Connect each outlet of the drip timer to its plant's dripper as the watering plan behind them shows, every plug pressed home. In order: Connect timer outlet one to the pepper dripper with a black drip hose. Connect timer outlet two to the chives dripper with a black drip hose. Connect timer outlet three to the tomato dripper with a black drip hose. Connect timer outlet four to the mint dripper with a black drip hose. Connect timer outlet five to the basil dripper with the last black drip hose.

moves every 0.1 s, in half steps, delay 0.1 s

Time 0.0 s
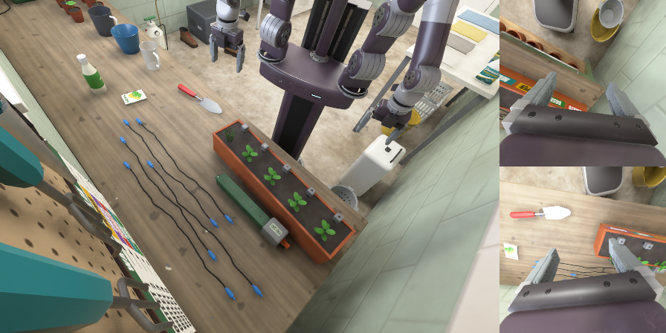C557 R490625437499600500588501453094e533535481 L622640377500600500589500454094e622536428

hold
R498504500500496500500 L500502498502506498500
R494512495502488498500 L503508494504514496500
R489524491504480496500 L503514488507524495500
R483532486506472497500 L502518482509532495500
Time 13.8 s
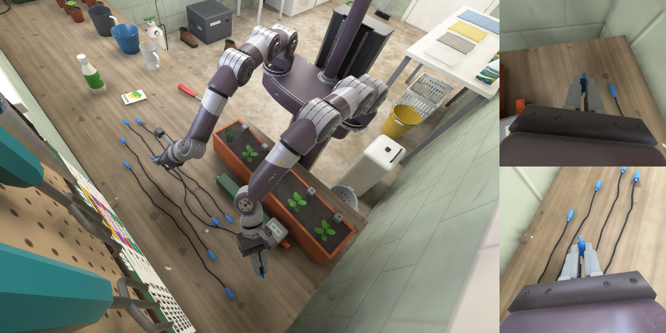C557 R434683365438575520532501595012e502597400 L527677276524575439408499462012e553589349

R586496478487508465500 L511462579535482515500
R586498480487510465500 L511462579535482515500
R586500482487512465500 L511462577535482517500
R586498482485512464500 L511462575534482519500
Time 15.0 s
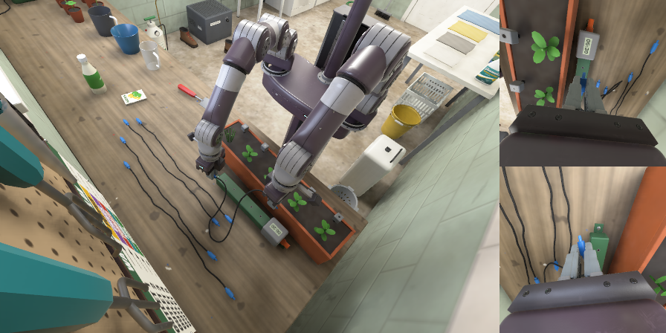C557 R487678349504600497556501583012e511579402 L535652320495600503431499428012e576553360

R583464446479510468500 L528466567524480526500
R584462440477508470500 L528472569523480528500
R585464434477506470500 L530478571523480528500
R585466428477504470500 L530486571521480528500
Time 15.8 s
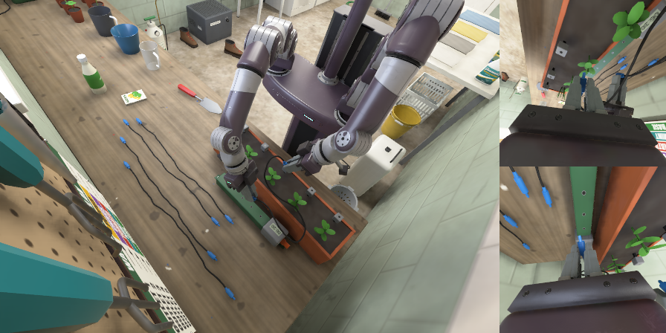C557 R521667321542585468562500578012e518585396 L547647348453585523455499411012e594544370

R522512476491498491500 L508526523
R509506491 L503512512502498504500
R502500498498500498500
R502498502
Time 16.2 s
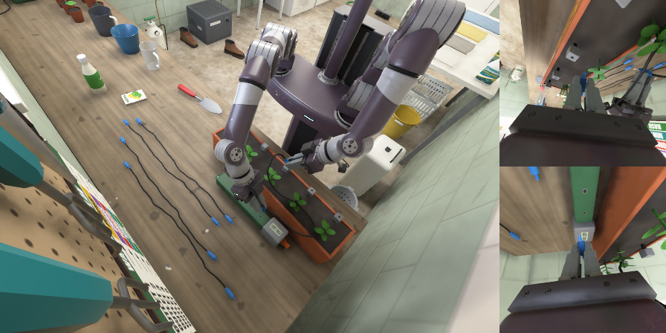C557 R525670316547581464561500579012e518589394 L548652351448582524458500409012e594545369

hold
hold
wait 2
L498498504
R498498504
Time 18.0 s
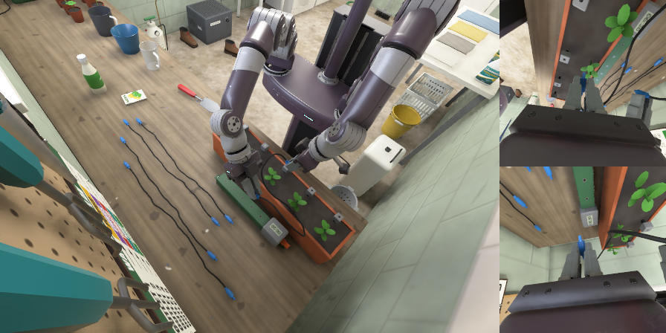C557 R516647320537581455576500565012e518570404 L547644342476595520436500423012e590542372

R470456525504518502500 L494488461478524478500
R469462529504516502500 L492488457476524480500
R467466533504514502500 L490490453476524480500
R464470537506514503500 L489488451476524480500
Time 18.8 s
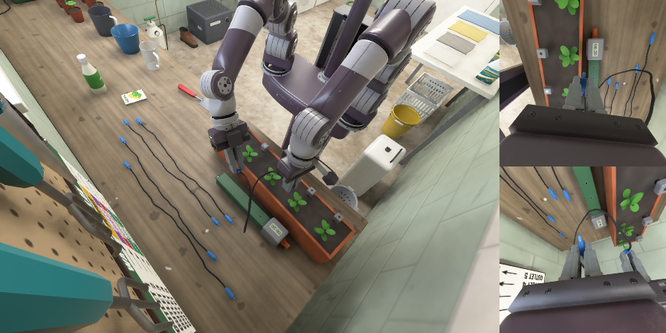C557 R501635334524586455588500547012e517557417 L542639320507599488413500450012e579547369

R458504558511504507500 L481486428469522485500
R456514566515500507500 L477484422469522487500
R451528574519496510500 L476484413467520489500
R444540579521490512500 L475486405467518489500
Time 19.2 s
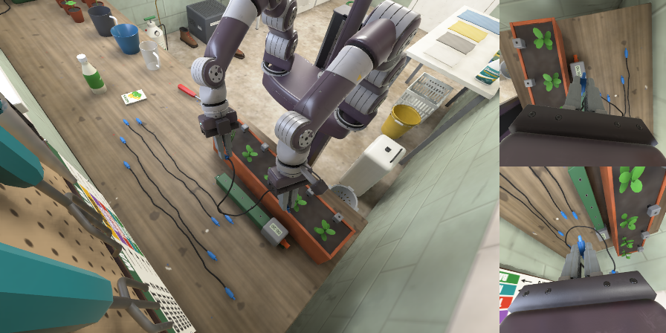C557 R492638347519591464589500546012e514555421 L537636302514593465407500464012e574551365

R442550583525484514500 L473492405469516489500
R440558581529480517500 L474498411471512491500
R443560571528478519500 L479504422474508494500
R444558563526476521500 L482508432478506496500
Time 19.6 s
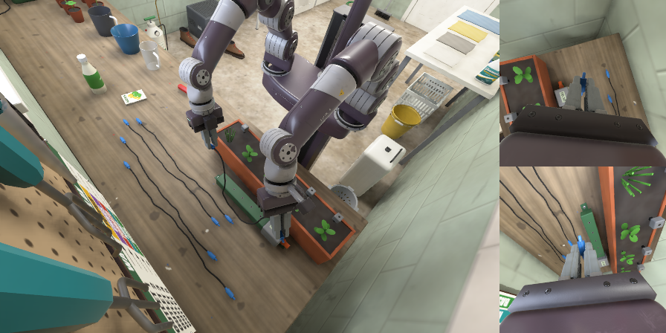C557 R479649363512598483582500558012e509558421 L532636283516583447404501472012e567560358

R449554553524474520500 L487512443482504496500
R450550546524474522500 L491518451486502497500
R450546538522474524500 L492524457488500499500
R449544531522474524500 L494528461488498499500
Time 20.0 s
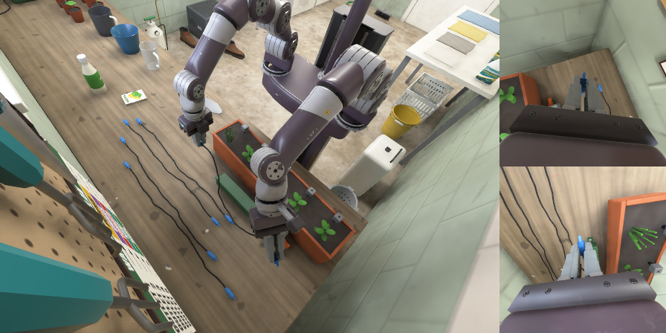C557 R468660373499600501570500572012e505564418 L529639272517576438404500473012e563568353

R449540525522474526500 L495532467490498497500
R450536521519474528500 L497536472492498497500
R450534515517476528500 L498538476492498499500
R449532511517476528500 L500542480492498499500
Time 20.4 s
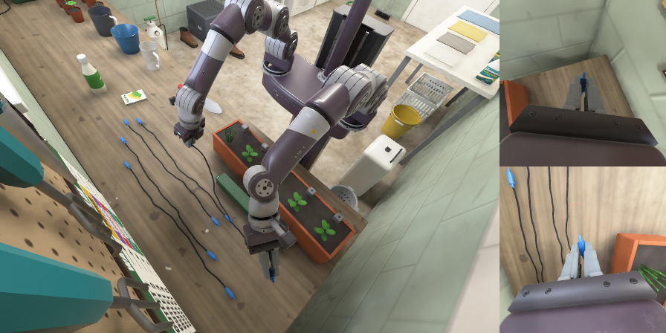C557 R457668377480597513556500583012e503570414 L527647264520572433404500471012e560577349

R447528505515476530500 L499546484492498497500
R446526499515474530500 L501550486492498497500
R446524495513474531500 L501554490492498497500
R447522491513476533500 L503558492492498497500
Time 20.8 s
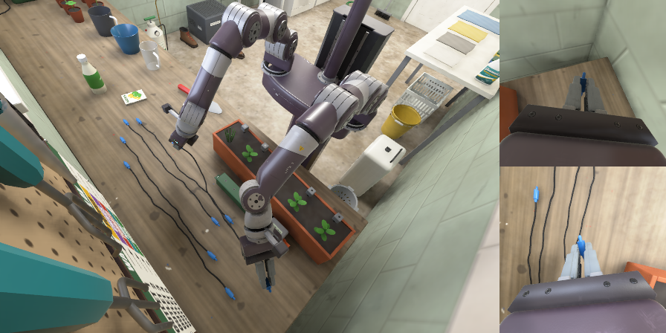C557 R446674377458589518540500592012e502577410 L527657261522568430405500470012e557587346

R445522487511478533500 L503564494492498497500
R443522483511478533500 L504566496490498499500
R444524479509478535500 L504572500490500499500
R442526473507478537500 L506580505490500497500
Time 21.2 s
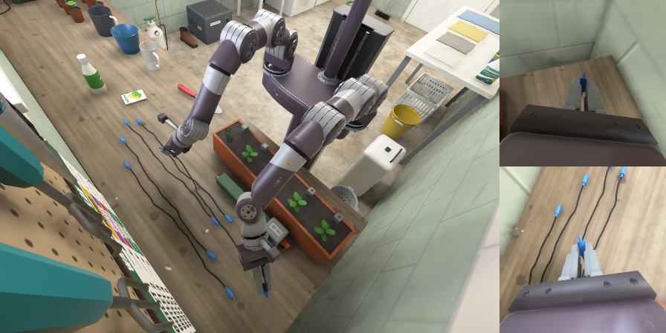C557 R434679374437575517526500597012e501588405 L527672259525563426405500468012e554599344

R445540469507480537500e488586475 L505592507490500497500
R449554467505482533500 L507596507490502497500
R464562475502486524500 L507578507
R481556486501492514500 L506550505496502500500
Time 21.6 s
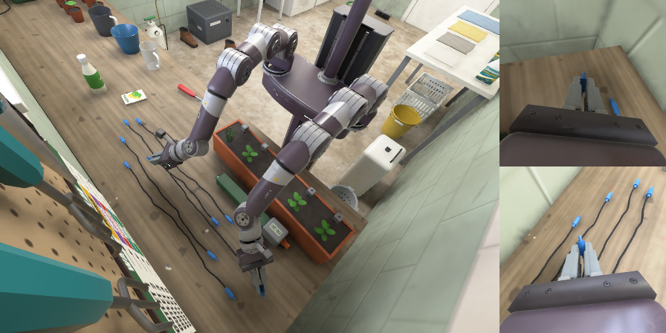C557 R423690368421560512515500599012e499606401 L528691260526558423405500469012e553616344

R496536498 L504522504498500500500
R502516502 L504508504
R502504502
hold
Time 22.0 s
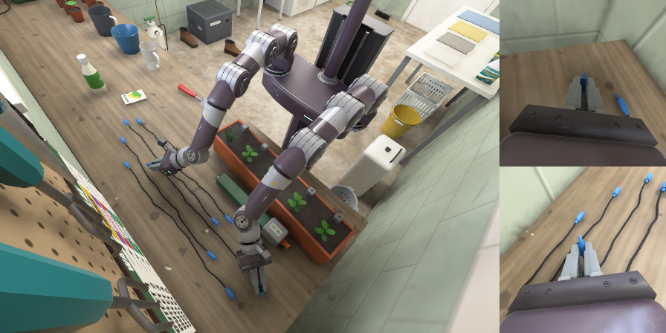C557 R423695367419558511513500599012e499612401 L528694260526557422405500468012e553619344

hold
hold
R502500502
R504500502 L504496502
hold
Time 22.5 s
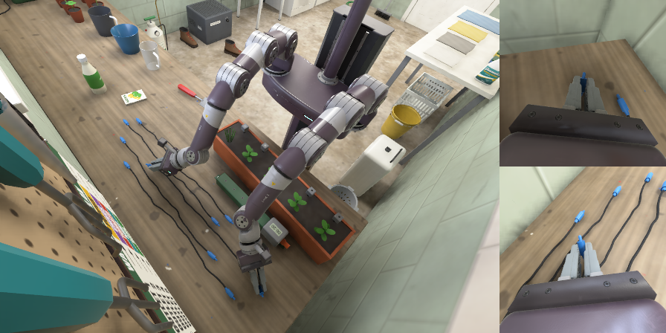C557 R423695367419558511513500599012e499613401 L528694260526558422405500469012e553619344

hold
L504498502
hold
R502500502
R502506502 L502504502
R500514500 L502514502
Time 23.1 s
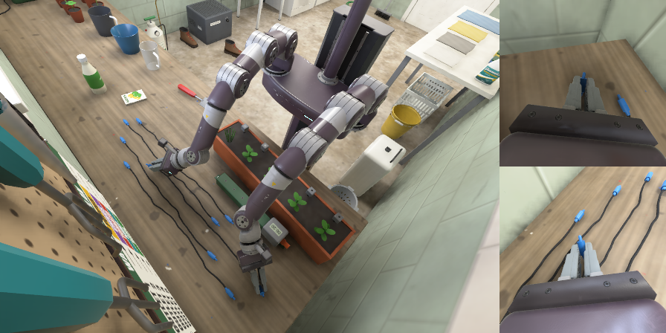C557 R423696367419558511513500599012e499613401 L528695260526558422405500468012e553620344

R500516500 L502516502
R502512502500500502520 L502512502500500500519
R502506502 L502508504
hold
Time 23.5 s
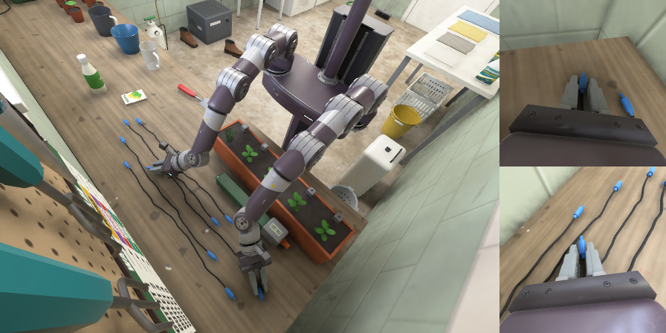C557 R423699367419557511514500599032e499617401 L528698260526558423405500468031e553623344

L502498502
R502500502 L502500502
hold
hold
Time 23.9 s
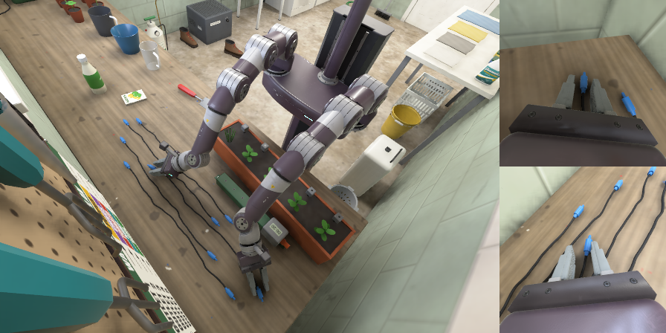C557 R423699367419557511514500599032e499617401 L528698260526558422405500468031e553624344

hold
hold
hold
R500496504
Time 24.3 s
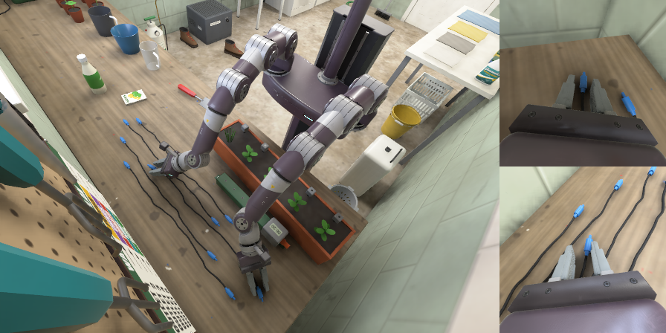C557 R423699367419557511514500599032e499617401 L528698260526558422405500468031e553624344

hold
hold
hold
R489498511 L503498492
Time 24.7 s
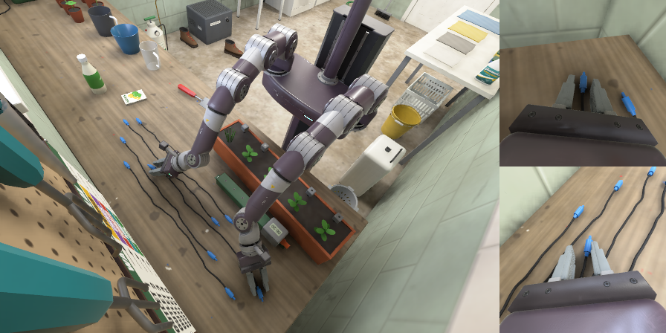C557 R423699367419557511514500599032e499617401 L528698260526558422405500468031e553624344

R478500518 L503502484
R480506516 L503506488
R489510509 L502508496
R495506506 L502506500
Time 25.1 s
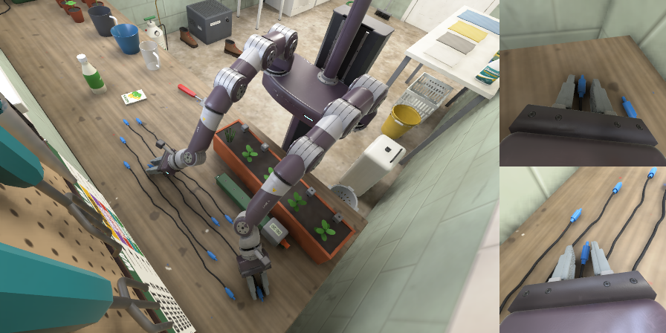C557 R419700369419557511514500599033e497618402 L528699257526558422405500468031e554628344

R498506504
hold
hold
R498502504 L504502500500502500469
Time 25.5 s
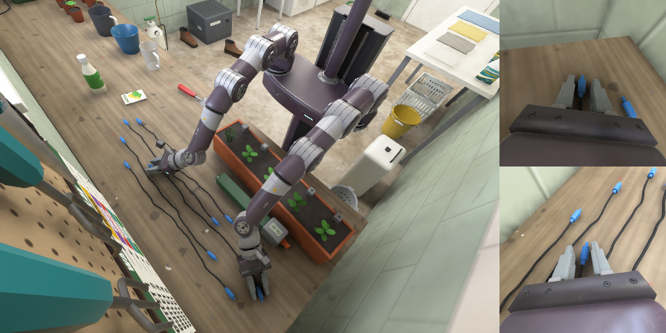C557 R419700369419557511514500599032e497619402 L528699257526557422405500468031e554629344

R498498504 L504498500
hold
hold
L502498502
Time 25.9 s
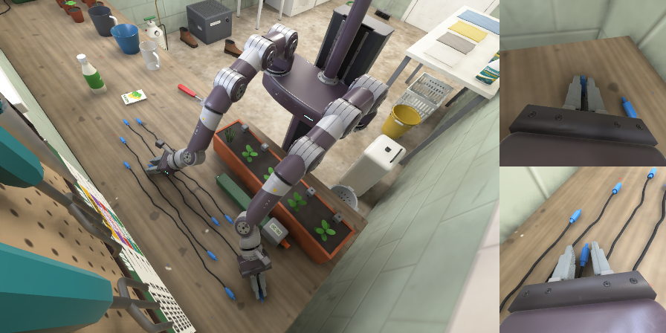C557 R419700370419557511514500599032e496618403 L529699257525557422405500469013e554628344

hold
hold
R500498502500500500468
hold
hold
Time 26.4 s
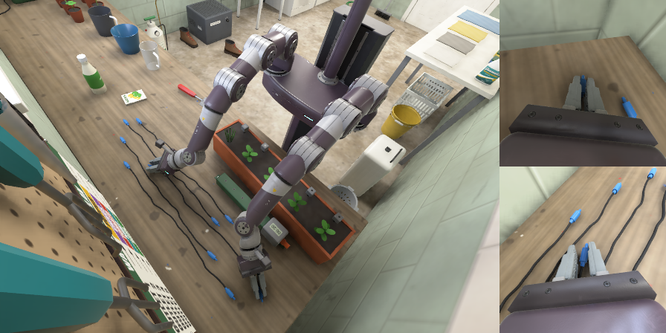C557 R418700370419557511514500599013e496618403 L529699257525557422405500469013e554628344

R502498502
hold
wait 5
R502498502500498500523
hold
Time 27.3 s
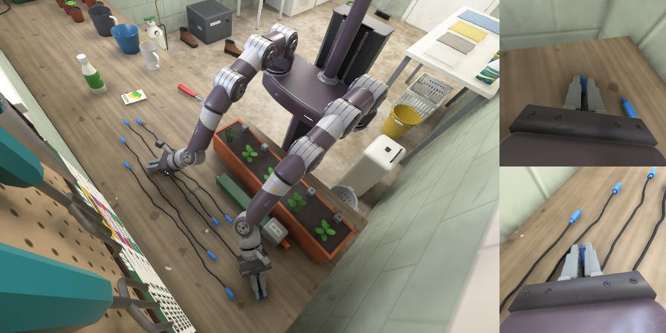C557 R419700370419557511514500599018e496618403 L529699257525557422405500469013e554628344

hold
hold
hold
hold
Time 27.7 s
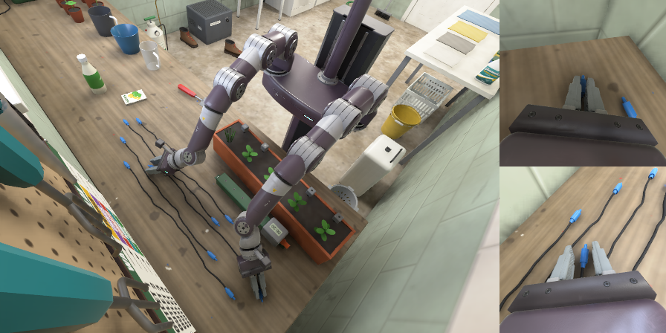C557 R419700370419557510513500599036e496618403 L529699257525557422405500469012e554628344

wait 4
R506498499
R512498497500500500464
hold
R506498501
hold
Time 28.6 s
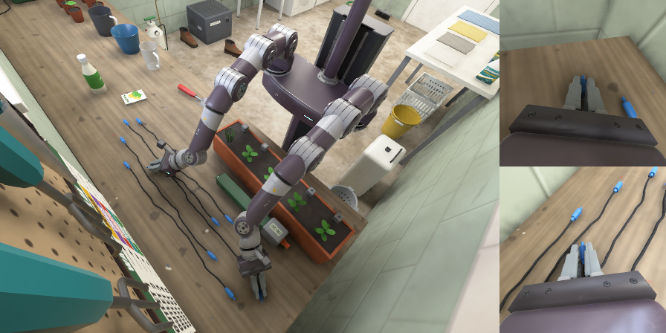C557 R420700369419557510513500599013e497618402 L529699257525557422405500469012e554628344

hold
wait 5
R500498502500500500524
hold
hold
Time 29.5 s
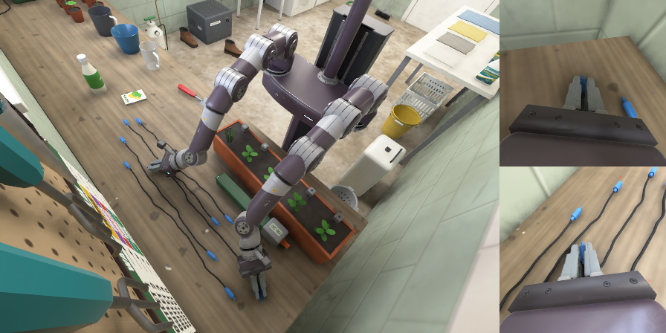C557 R420700369419557511513500599030e497618402 L529699257525557422405500469012e554628344

hold
hold
hold
hold
